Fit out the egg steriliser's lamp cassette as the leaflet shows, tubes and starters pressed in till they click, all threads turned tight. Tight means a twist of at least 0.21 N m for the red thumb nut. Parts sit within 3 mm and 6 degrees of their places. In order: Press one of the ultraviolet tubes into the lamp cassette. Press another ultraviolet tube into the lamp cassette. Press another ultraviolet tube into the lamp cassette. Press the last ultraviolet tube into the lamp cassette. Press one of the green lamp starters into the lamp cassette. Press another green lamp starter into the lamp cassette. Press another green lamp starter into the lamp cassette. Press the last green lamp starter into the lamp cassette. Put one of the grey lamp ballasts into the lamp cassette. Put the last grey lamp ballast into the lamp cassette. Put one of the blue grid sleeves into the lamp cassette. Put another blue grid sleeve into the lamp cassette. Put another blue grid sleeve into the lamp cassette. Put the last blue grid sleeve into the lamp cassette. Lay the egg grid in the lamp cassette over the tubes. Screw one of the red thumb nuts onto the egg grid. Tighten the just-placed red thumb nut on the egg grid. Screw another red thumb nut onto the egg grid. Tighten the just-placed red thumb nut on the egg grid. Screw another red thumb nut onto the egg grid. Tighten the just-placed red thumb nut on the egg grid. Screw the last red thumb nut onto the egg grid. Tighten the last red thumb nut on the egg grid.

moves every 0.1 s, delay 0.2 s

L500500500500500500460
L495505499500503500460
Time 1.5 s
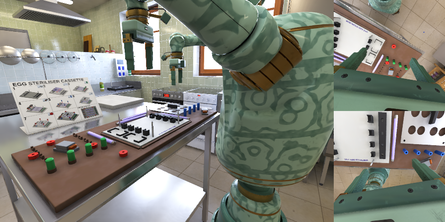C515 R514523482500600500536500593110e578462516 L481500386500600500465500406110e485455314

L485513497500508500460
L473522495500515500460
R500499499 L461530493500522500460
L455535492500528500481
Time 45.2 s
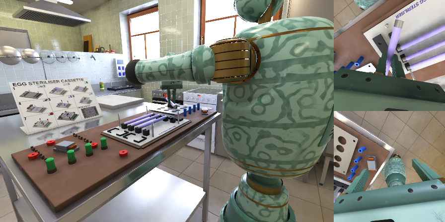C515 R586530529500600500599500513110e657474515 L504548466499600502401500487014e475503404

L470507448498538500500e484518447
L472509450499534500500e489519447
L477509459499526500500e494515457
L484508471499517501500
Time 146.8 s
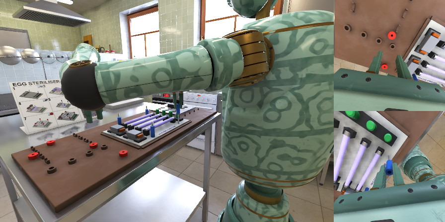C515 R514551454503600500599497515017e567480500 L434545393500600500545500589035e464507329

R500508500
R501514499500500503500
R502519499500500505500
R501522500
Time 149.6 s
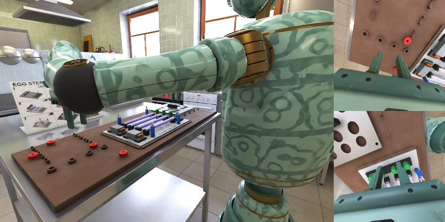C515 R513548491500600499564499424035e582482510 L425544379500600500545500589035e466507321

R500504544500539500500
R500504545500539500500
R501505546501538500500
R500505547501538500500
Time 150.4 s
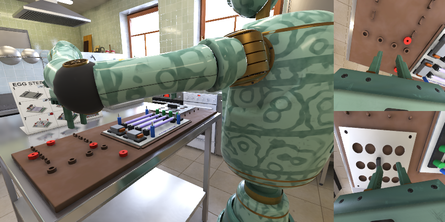C515 R512552529500600499459499409035e582489511 L425544379500600500545500589035e466507321

R499502515501510501500
R499501505
hold
hold
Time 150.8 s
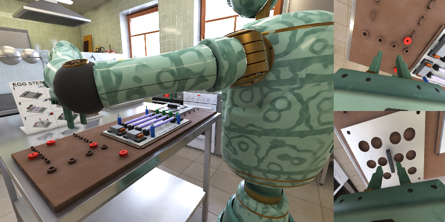C515 R511554539499600499438499421035e577492509 L425544379500600500545500589035e466507321

hold
R501499500
hold
R501498500
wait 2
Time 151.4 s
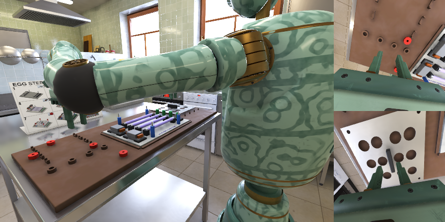C515 R511554540499600500439499421035e577492509 L425545379500600500545500589035e466507322

hold
B501500501
B503499503
B505498505
hold
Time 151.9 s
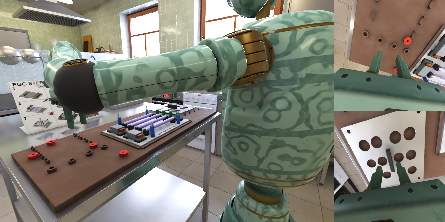C515 R511554540499600500439499421035e577492509 L425544379500600500545500589035e466507321

L500500500
hold
hold
hold
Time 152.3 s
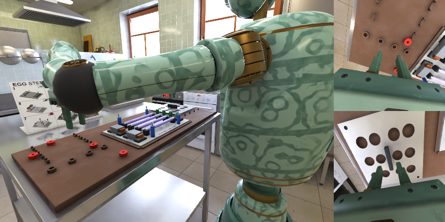C515 R509554540499600500440499420035e575492510 L424545379500600500544500590035e466507322

hold
hold
hold
R501509499
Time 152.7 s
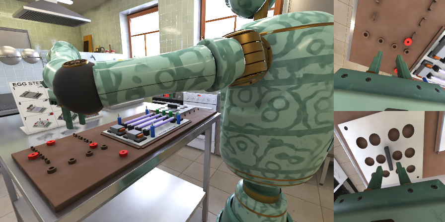C515 R509554540499600500440499420035e575492510 L424545379500600500544500590035e466507322

R501520500501500500500
R501529500
R501532500
R500529499
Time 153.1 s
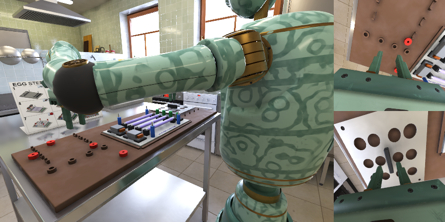C515 R509559540499600501440500420035e575494510 L424545379500600500544500590035e466507322

R500521500
R500510500
hold
hold
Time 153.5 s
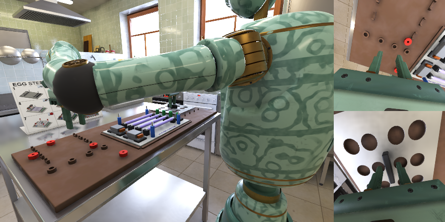C515 R509571540500600501439500420035e574501509 L424545379500600500544500590035e466507322

hold
R500500500500500500465
hold
hold
hold
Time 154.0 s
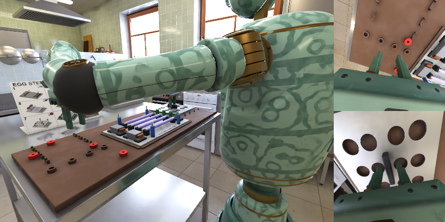C515 R509571540499600501439500420014e574501509 L424545379500600500544500590035e466507322

R500493499
R500482497
R498470493
R495462485
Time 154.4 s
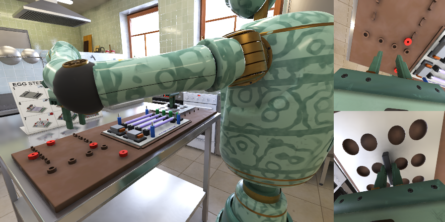C515 R509570540500600501440500420013e574501509 L424545379500600500544500590035e466507322

R491462475
R486467464
R482474455
R479479448
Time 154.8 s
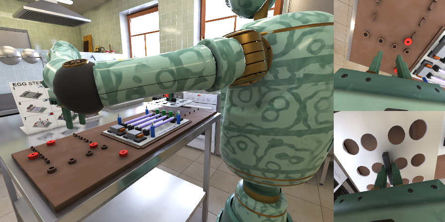C515 R506554530499600501439500421014e576491510 L424545379500600500544500590035e466507322

R478483446
R478487444
R478491444
R478494444
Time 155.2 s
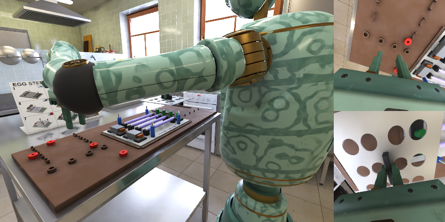C515 R498548511499600501439500421014e572487508 L424545379500600500544500590035e466507322

R478495444
R478497444
R478498444
R478500444
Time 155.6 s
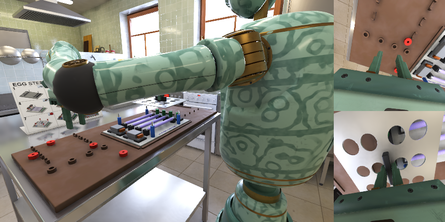C515 R490546487499600501439500421014e563486501 L424545379500600500544500590035e466507322

R478501445
R479502447
R483502456
R488502467
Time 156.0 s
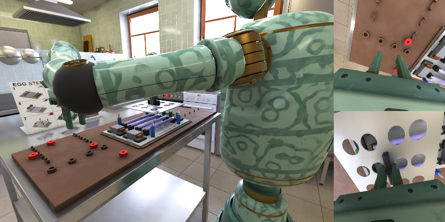C515 R480548461499600500439500421014e549487486 L424545379500600500544500590035e466507322

R493500480
R497499491
hold
hold
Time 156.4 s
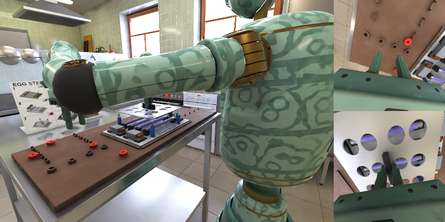C515 R477549451499600500440500420014e544488479 L424545379500600500544500590035e466507322

hold
R501503500
R501508499
R501510499
R501508499
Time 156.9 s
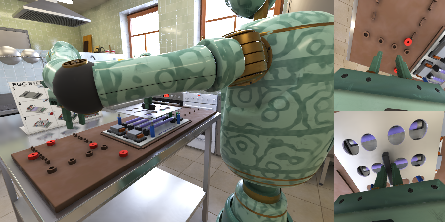C515 R477549451499600500440499420014e544489479 L424545379500600500544500590035e466507322

R501504500
hold
hold
hold
